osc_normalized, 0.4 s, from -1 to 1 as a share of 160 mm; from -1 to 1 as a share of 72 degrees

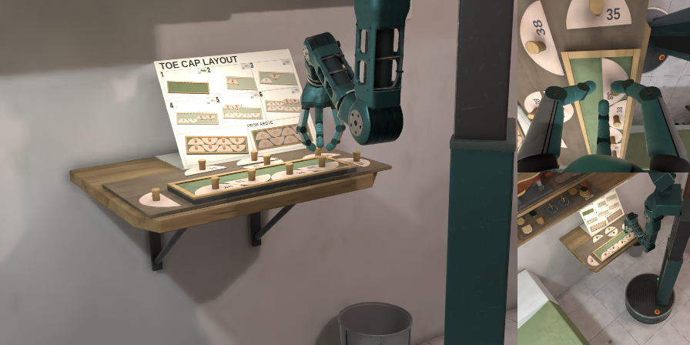R 261 -248 74, -1 1 -100, -30 95 2, 29, tips 0 -23 153, 20 11 152, -20 11 152. Base. Camera -154 1396 459, 32 -91 -26, -95 -32 -3

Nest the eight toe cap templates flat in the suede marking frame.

[0.159, -0.501, -0.001, -0.006, -0.009, -0.024, 0.60, 0.000, 0.000, 0.000, 0.000, 0.000, 0.000, 0.000, 0.000, 0.000, 0.000, 0.000, 0.000]
